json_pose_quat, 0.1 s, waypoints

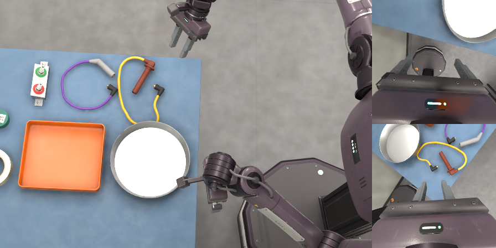R 487 -452 141, 37 40 -84, 52 -84 -17, 38. L 442 -41 107, 0 0 -100, 0 -100 0, 110. Camera 612 253 1563, -8 -31 -95, -99 12 4
{"right": {"position": [0.487, -0.452, 0.141], "rotation": [0.153, -0.927, -0.242, -0.241], "gripper": 0.038}, "left": {"position": [0.442, -0.041, 0.107], "rotation": [0.001, -1.000, 0.000, 0.001], "gripper": 0.110}}

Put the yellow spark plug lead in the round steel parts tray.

{"right": {"position": [0.528, -0.462, 0.107], "rotation": [0.138, -0.890, -0.360, -0.244]}, "left": {"position": [0.441, -0.042, 0.107], "rotation": [0.000, -1.000, 0.000, 0.001]}}
